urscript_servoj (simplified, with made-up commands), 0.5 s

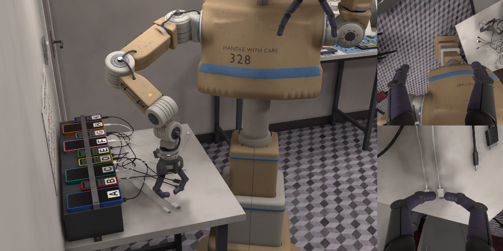R joints 73 36 -107 95 -63 -17 15, 353 -262 36, 3 2 -100, -68 74 -1, 14, tips 0 -16 130, 0 15 131. L joints 169 6 -117 94 -74 77 -102, 255 125 559, 0 0 -100, 0 -100 0, 126, tips 0 75 146, 0 -74 147. Torso joints 617. Base. Camera 1510 -17 870, -89 -14 -44, -15 99 -2
right: servoj([1.2823, 0.6227, -1.8603, 1.6641, -1.0932, -0.2948, 0.2588])
right: rq_move(227)
right: set_thumb([0.000, -0.016, 0.130])
right: set_index([0.000, 0.015, 0.131])
left: servoj([2.9582, 0.1101, -2.0433, 1.6420, -1.2999, 1.3454, -1.7752])
left: rq_move(0)
left: set_thumb([0.000, 0.075, 0.146])
left: set_index([0.000, -0.074, 0.147])
set_torso([0.617])
set_base([0.000, 0.000, 0.0000])

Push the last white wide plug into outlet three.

right: servoj([1.1949, 0.5829, -1.8771, 1.5664, -1.0155, -0.3504, 0.2610])
right: set_thumb([0.000, -0.015, 0.130])
set_base([0.000, 0.000, -0.0003])
